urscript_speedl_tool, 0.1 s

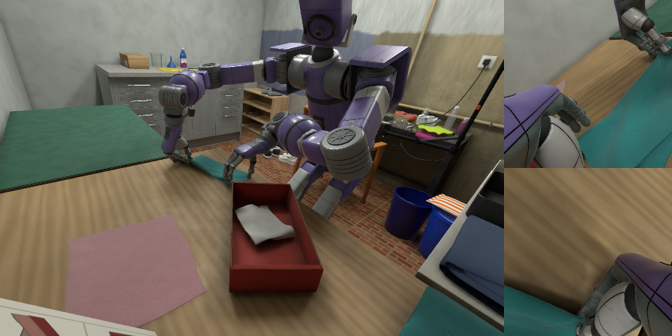R -205 384 765, 45 82 36, -60 58 -55, 0, tips 14 36 125, 19 50 125, 3 50 126, -13 47 122. L -13 379 672, -22 97 -13, 82 25 52, 75, tips 15 -2 124, 21 -92 126, 4 -92 125, -12 -92 121. Base. Camera 406, 4 46 89, 100 -8 0

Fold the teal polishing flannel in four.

speedl(in_tool([0.000, 0.000, 0.000, 0.00, 0.00, 0.00]), a=5) # right
rq_move(255) # right
set_thumb([0.000, 0.000, 0.000]) # right
set_index([0.000, 0.000, 0.000]) # right
set_middle([0.000, 0.000, 0.000]) # right
set_ring([0.000, 0.000, 0.000]) # right
speedl(in_tool([0.000, 0.000, 0.000, 0.08, -0.03, -0.03]), a=5) # left
rq_move(62) # left
set_thumb([0.000, 0.000, 0.000]) # left
set_index([0.000, 0.000, 0.000]) # left
set_middle([0.000, 0.000, 0.000]) # left
set_ring([0.000, 0.000, 0.000]) # left
set_base([0.000, 0.000, 0.00])
